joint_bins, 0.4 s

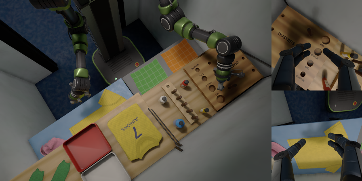R joints 28 -17 114 145 78 63, 320 -419 202, 0 0 -100, 0 100 0, 60, tips 0 -39 145, 12 38 146, -12 38 146. L joints 5 33 93 25 -85 112, 742 258 471, 41 24 -88, 49 -87 -1, 32, tips 0 25 145, 12 -24 146, -12 -24 146. Torso joints 769. Base. Camera 664 -231 1376, -16 10 -98, 57 82 0

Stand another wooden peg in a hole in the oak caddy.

128 128 128 128 128 128 121 128 128 128 128 128 128 128 128 128 114 90 177 131 148 97 64 128 128 128 128 128 128 128 128 128 128 128 128 128
